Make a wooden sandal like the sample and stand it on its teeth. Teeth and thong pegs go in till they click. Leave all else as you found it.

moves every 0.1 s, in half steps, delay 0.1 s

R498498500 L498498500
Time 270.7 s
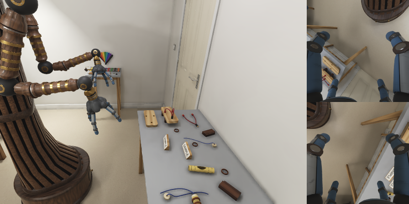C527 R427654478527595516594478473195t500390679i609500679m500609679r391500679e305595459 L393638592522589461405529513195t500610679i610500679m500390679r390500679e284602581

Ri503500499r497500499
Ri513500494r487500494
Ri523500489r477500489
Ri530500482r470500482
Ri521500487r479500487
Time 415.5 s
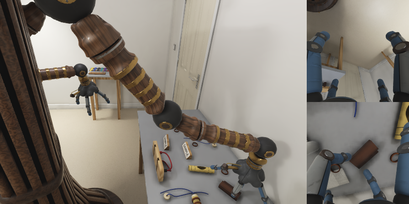C527 R611681378493600507575501566057t500461679i644500659m500538679r359500662e519576376 L397644518506594534400508496195t500610679i610500679m500390679r390500679e310569431

R498524500i501500499r495500496
R498512500r497500497
hold
Rr498500498
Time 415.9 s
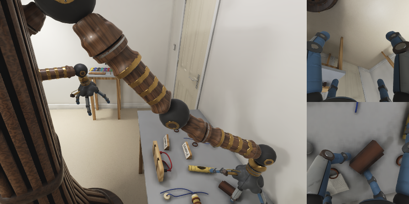C527 R612686378493600507575500566058t500461679i646500657m500538679r356500659e521575375 L397644518506594534400508496195t500610679i610500679m500390679r390500679e310568430

Rt500503500m500497500r498500498
Rt500506500m500495500
Rt500506500m500494500
Rt500506500m500494500
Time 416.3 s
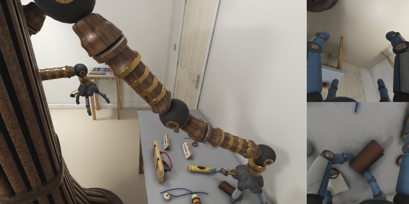C527 R612686378494600507575500566051t500465679i646500657m500535679r357500660e520575375 L397644518506594534400508496195t500610679i610500679m500390679r390500679e310569431

Rt500506500m500494500
Rt500506500m500494500
Rt500502499m500497499
Rt500502498i496500503m500496498r499500499
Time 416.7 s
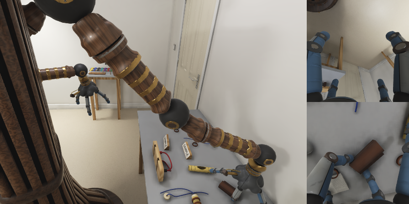C527 R612686378494600507575500566042t500470680i646500657m500532680r357500661e520575375 L397644518506594534400508496195t500610679i610500679m500390679r390500679e310569431

Ri494500505r501500500
Ri494500505
Ri495500504r499500499
hold
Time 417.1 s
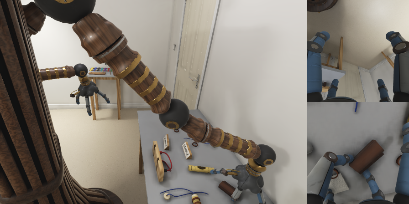C527 R612686378494600507575500566042t500469679i639500663m500531679r363500665e520575375 L397644518506594534400508496195t500610679i610500679m500390679r390500679e310569431

hold
R498488498i498500501r497500497
R498474498
R498454500
R496440500e484508520
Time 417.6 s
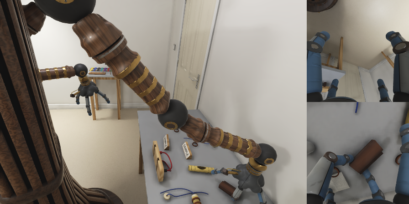C527 R612683377494600507575500566042t500469679i636500665m500531679r364500666e517577377 L397644518506594534400508496195t500610679i610500679m500390679r390500679e310569431

R496434500e486506521
R498436500
R498452500
R498468500
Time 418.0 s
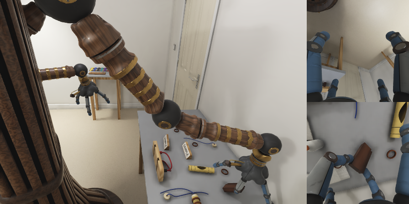C527 R612669378494600507575500566042t500469679i636500665m500531679r365500667e513579380 L397644518506594534400508496195t500610679i610500679m500390679r390500679e310568431

hold
R500494498
hold
hold
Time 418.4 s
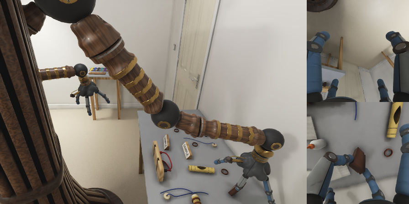C527 R612667377494600507575500566042t500469679i636500665m500531679r365500667e514579380 L397644518506594534400508496195t500610679i610500679m500390679r390500679e311568431

R496500500496500496500t500505498i501500500m500493497
R494500503491500491500t500514493i499500501m500480490r495500496
R491502507483500485500t500524487i495500504m500467480r498500498
R491502509476500480500t500529483i492500505m500460473r501500501
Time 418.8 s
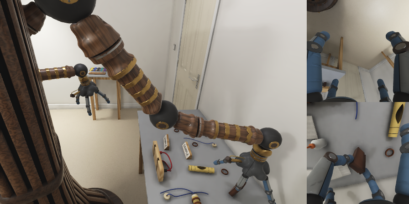C527 R611667378498600502575500566040t500471678i636500665m500530678r365500667e508582382 L397644518506594534400508496195t500610679i610500679m500390679r390500679e310568430

R493504509478500480500i492500505r503500502
R495506507484498483500i492500505r502500501
R496508502491500491500i492500505r502500502
R498508498t500521488i495500503m500469482r502500501
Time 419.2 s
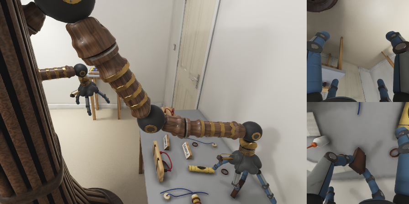C527 R610668379511599487575500566039t500471678i626500672m500530678r369500669e499587382 L397644519506594534400508496195t500610679i610500679m500390679r390500679e311568431

Rt500508496i501500499m500489495r501500500
R498498500t500499500i505500497m500501500r499500499
Rt500499500i505500497
Rt500498500m500501500r494500496
